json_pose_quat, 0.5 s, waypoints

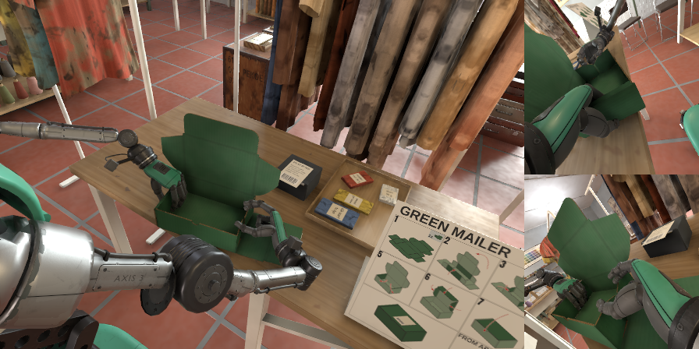R 498 -261 77, -17 97 -17, 96 20 19, 48, tips 24 18 124, 24 83 126, 8 79 124, -10 40 64, -21 39 58. L 451 -38 30, -12 -16 -98, -22 97 -13, 6, tips 15 -36 124, 21 -56 125, 4 -57 125, -12 -57 122, -27 -58 110. Base. Camera 26 -529 714, 68 32 -66, 49 -87 7
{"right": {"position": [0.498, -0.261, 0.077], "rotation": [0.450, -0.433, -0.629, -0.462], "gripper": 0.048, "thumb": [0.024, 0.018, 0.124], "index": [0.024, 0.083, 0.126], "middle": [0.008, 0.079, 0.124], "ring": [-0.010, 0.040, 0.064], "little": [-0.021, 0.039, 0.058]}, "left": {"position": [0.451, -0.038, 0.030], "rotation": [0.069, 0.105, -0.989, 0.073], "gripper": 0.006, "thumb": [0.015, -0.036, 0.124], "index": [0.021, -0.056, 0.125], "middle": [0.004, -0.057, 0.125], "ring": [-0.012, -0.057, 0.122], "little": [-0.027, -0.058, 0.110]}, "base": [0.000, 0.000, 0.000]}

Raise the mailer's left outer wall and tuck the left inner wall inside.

{"right": {"position": [0.497, -0.260, 0.071], "rotation": [0.451, -0.435, -0.629, -0.459], "gripper": 0.058, "thumb": [0.015, 0.011, 0.124], "middle": [0.007, 0.084, 0.125], "little": [-0.021, 0.039, 0.059]}, "left": {"position": [0.452, -0.042, 0.023], "rotation": [0.070, 0.112, -0.990, 0.047], "gripper": 0.000, "thumb": [0.021, -0.071, 0.106], "index": [0.019, -0.038, 0.117], "middle": [0.005, -0.049, 0.121], "ring": [-0.012, -0.052, 0.120], "little": [-0.027, -0.054, 0.109]}}
